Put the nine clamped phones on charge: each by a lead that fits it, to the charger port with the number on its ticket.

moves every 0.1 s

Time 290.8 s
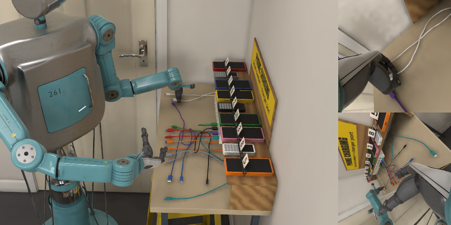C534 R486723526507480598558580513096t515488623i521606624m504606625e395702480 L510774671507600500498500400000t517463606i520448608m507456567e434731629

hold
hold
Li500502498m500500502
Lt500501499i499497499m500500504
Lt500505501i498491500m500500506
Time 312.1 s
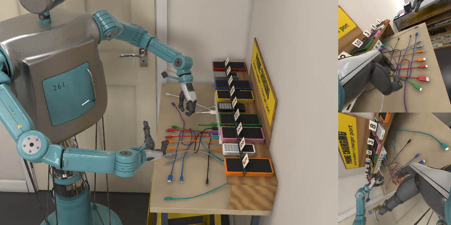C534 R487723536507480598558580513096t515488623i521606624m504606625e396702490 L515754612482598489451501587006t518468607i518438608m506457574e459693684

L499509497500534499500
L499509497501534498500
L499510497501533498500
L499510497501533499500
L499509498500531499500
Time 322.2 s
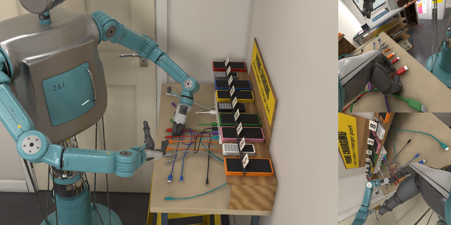C534 R487723536507480598558580513096t515488623i521606624m504606625e396702490 L503775606475597502508500600007t518469606i518437608m506457574e471701671

Lt500499500i500501500
Lt500496500i500505500
hold
Lt500496500
Li501504500
Li501504501
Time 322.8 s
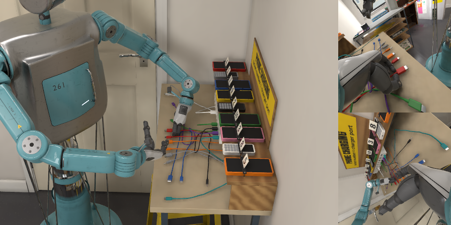C534 R487723536507479598558580513096t515488623i521606624m504606625e396702490 L503775606475597502508500600001t518465606i518442607m506457574e471701671

Lt500498501i501504501
Lt500498500i500504500
Lt500497500i500504500
Lt500501500i500501500
Lt500498498i500503498m500500499
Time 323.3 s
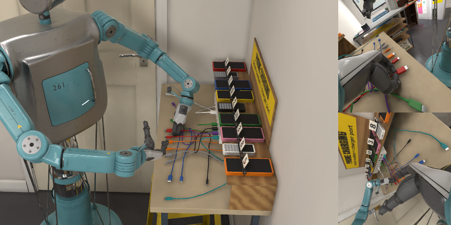C534 R487723536507479598558580513096t515488623i521606624m504606625e396702490 L503774606475597502508500600000t518464606i519446608m506457574e471701671

Lt500494497i501507496m500500497
Lt501492496i502508495
Lt500494497i501506497m500500497
Lt500496499i500504499m500500497
Lt500498499i499503499m500500497
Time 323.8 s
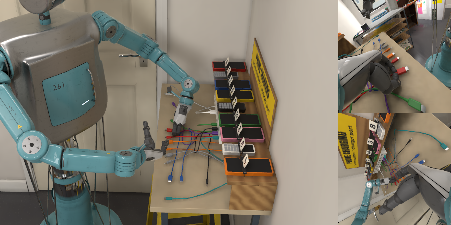C534 R487723536507479598558580513096t515488623i521606624m504606625e396702490 L503775606475597502508500600000t517463606i519448607m507456570e471701671

Lt500497499m500500497
Lt501495498i501505498m500500497
L500496500t501492497i501507496m500500497
L500484500t502487493i502512492m500500497
L502473501499495500500i503511493m500500497
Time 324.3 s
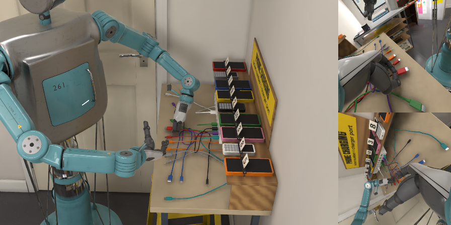C534 R487723536507479598558580513096t515488623i521606624m504606625e396702490 L503770606475597502507500600000t518462606i519448607m507456565e471699673

L505468503499485500500t501492496i501508495
L507470505500476501500m500499498
L508477506500471501500t501491496i501509495
L509483507499468501500t502489494i497509494
L510485507499466501500t503487493i498510493
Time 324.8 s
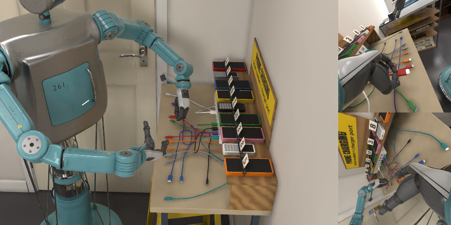C534 R487723536507479598558580513096t515488623i521606624m504606625e396702490 L508757609476597489460500592000t516461606i520449608m507455563e465689684

L509486507499466500500t504485492i502514490
L509486507499467500500t504484491i503515489
L509486507499467501500t505483490i504516488
L509486506500466501500
L509486506500466501500
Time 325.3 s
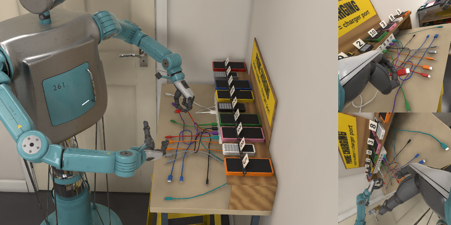C534 R487723536507479598558580513096t515488623i521606624m504606625e396702490 L513750612486596477414500552000t515461606i519449607m507455563e451691688

L509486507499466500500
L509489507499466500500t504484491i503514490
L510493506500466500500t504487493i503512492
L510498506500466500500t504490495i502510494m500500501
L510501506500466500500t503493497i501507496m500500502
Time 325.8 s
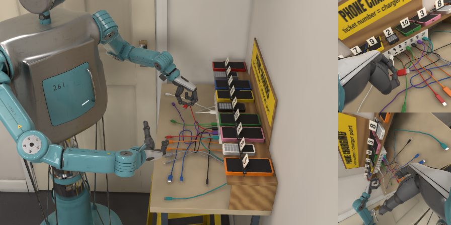C534 R487723536507480598558580513096t515488623i521606624m504606625e396702490 L518746616503596471400500492000t515461606i519449608m507455563e439709678

L510503506500467500500t503495498i501505497m500501503
L510504505500467499500t503496499i501504498m500501504
L510504505500467499500m500501504
L509504504500467500500m500500504
L510504504500467500500e513519461
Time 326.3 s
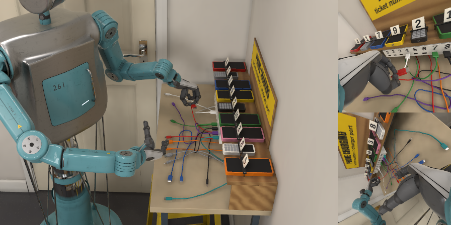C534 R487723536507480598558580513096t515488623i521606624m504606625e396702490 L524747619520595477423500436000t516462607i520449608m507457569e439724658

L510504505500467500500e516515461
L511504505500466500500e518512460
L511505504500466500500e520509459
L511507503500468500500e521506461
L511510502501472500500
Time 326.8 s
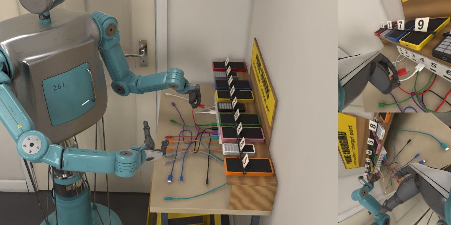C534 R487723536507479598558580513096t515488623i521606624m504606625e396702490 L530750622530595491474500404000t516462607i520449608m507456570e448730638

L510512500501476500500
L508512499500482500500
L506509500500488500500
L503504500m500500501
hold
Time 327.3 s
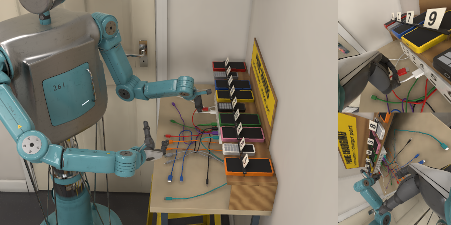C534 R487723536507480598558580513096t515488623i521606624m504606625e396702490 L533755622531595499497500400000t516462607i520449608m507456570e454730627

Lm499500500
L500500500m500500499
hold
Lm500500499
hold
hold
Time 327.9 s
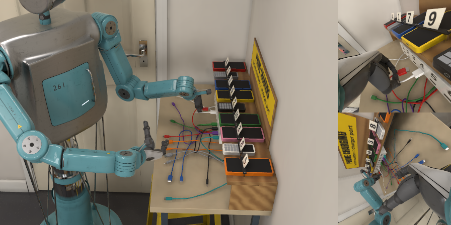C534 R487723536507479598558580513096t515488623i521606624m504606625e396702490 L533755622531595499497500400000t516462607i520449608m506456569e454730627

L501499500501496502500
L503499499501492504500
L504498499501489505500
L505498499501488506500e515493475
L504498499502488506500e513493467
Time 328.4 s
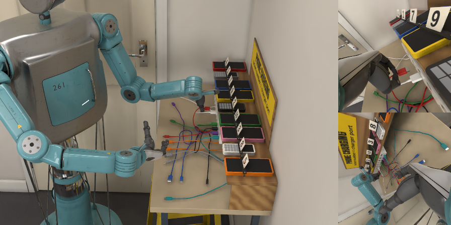C534 R487723536507480598558580513096t515488623i521606624m504606625e396702490 L535754622523597505514502401000t516462607i520449608m506456569e461728620

L504499498502489506500e511492467
L505500498e509493479
L507500499
hold
hold
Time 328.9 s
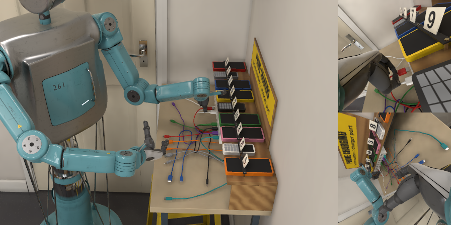C534 R487723536507480598558580513096t515488623i521606624m504606625e396702490 L537754622518598508521504402000t516462607i520449608m506456569e465725611

hold
L503499500
L505499500
L507499500
L508499500
L506499500
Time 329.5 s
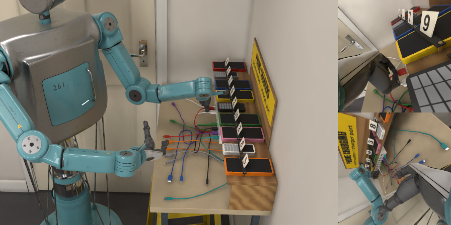C534 R487723536507479598558580513096t515488623i521606624m504606625e396702490 L539753622518598508521504402000t516462607i520449608m506456569e467723611

Lt502495497i501505497m500500499
Lt502494496i501506496
Lt502493496
Li500507496
Lt503492496
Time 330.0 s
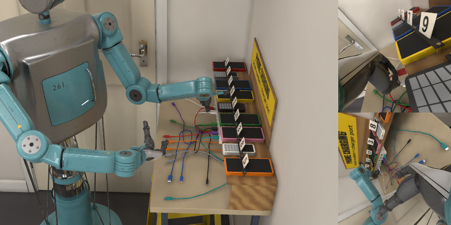C534 R487723536507479598558580513096t515488623i521606624m504606625e396702490 L539753622518598508521504402000t516462607i519449608m506456568e467723611

Li502508495
L501500500t503491495
L501500501498500500500m500500499
L501500501491500500500t503490494i502509494
L502500501488500500500
L503500501492502500500t503489494i502510494
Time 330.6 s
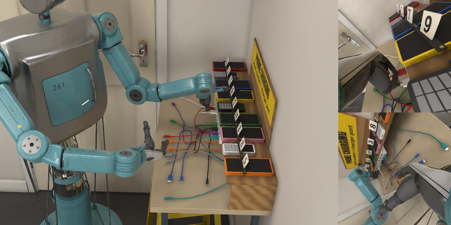C534 R487723536507479598558580513096t515488623i521606624m504606625e396702490 L539753622518598498521494402000t516462607i519449608m506456567e467724611

L505500501497504500500
L507501501499505499500t503488493i502511493m500499499
L508501501499505499500
L509500501t503487492i502512492
L509499500500501499500
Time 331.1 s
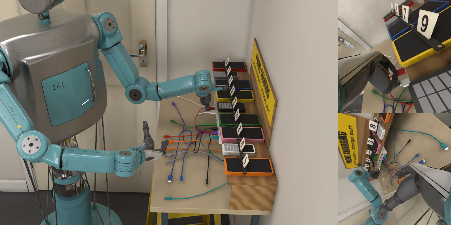C534 R486723536507479598559580513096t515488623i521606624m504606625e396702490 L540754622518598494514491401000t516462607i520449608m506455566e466724612

L509499500t504486492i503513491m500500499
L506500500
L503499500t504485491i503514490m500500498
L502499500
Lt504484490i503515489
